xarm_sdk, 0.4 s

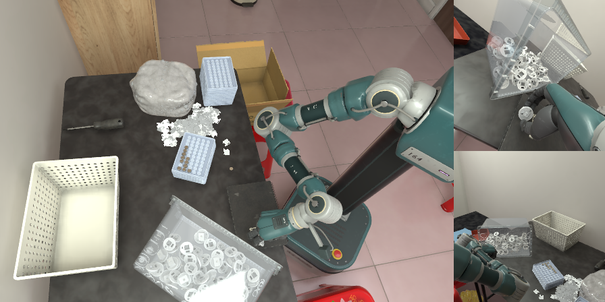R 436 -223 43, 6 -6 -100, 69 -72 8, 27, tips 16 27 124, 23 68 125, 7 68 125, -10 42 57, -22 41 52. Camera 731 -259 949, -45 -21 -87, -56 82 10
arm.set_servo_cartesian([436.0, -222.6, 43.0, 175.3, -0.1, 44.1])
arm.set_gripper_position(236)
arm.move_thumb(15.6, 26.6, 124.1)
arm.move_index(23.0, 68.0, 125.3)
arm.move_middle(6.6, 68.3, 125.1)
arm.move_ring(-9.6, 42.1, 57.5)
arm.move_little(-22.1, 40.7, 51.7)

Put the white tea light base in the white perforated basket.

arm.set_servo_cartesian([432.6, -219.7, 45.3, 177.7, -0.2, 44.1])
arm.set_gripper_position(379)
arm.move_thumb(14.6, 17.7, 124.1)
arm.move_index(24.0, 75.7, 125.3)
arm.move_middle(6.6, 75.5, 125.0)
arm.move_ring(-9.6, 41.0, 62.7)
arm.move_little(-21.3, 39.5, 57.1)
